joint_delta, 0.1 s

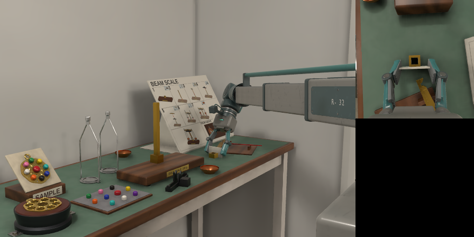R joints 43 85 249 255 25 -106 -128, 755 -534 23, 2 54 -84, 100 -4 0, 55. Torso joints 626. Base. Camera -23 765 385, 58 -80 -16, -81 -59 0

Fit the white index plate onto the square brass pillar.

R500502500500500498501490 B500500500
